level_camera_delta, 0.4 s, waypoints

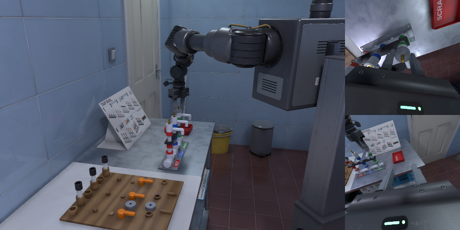R 472 388 1533, -86 35 37, 39 0 92, 48. L 31 459 1409, 0 100 0, 76 0 65, 40. Camera 682, 0 33 94, 100 1 0

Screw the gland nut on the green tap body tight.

R500499500 L498500500500609500490
